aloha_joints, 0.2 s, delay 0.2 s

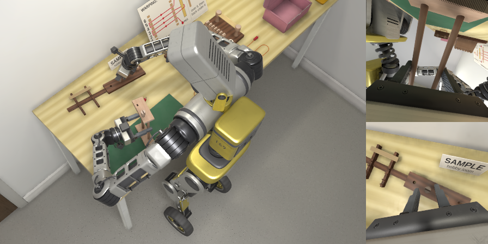R joints 70 11 -89 70 -124 61 41, 565 11 68, 38 17 -91, 41 -91 0, 37. L joints 23 57 -58 95 -30 75 66, 278 126 124, -34 -94 0, 94 -34 0, 72. Torso joints 459. Base. Camera -266 623 1557, 26 -38 -89, -74 -67 6
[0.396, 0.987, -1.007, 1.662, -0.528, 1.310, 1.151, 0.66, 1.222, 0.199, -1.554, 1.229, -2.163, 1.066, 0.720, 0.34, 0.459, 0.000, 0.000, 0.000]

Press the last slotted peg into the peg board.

[0.396, 0.987, -1.007, 1.662, -0.527, 1.310, 1.151, 0.59, 1.172, 0.164, -1.572, 1.140, -2.187, 0.999, 0.697, 0.34, 0.459, 0.000, 0.000, 0.000]
